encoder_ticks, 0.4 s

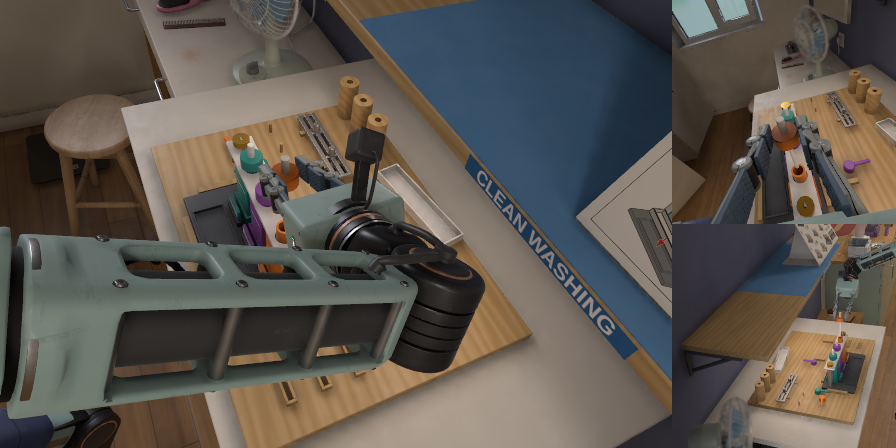R joints 69 33 40 92 -137 -82 64, 509 -96 261, 30 86 -42, 94 -33 0, 32. Torso joints 309. Base. Camera 250 -398 671, 48 41 -78, 72 -69 8
2831,2427,2502,3099,488,1119,2772,32,309,0,0,2048

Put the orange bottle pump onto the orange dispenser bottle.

2833,2458,2504,3123,473,1155,2742,22,308,0,0,2048
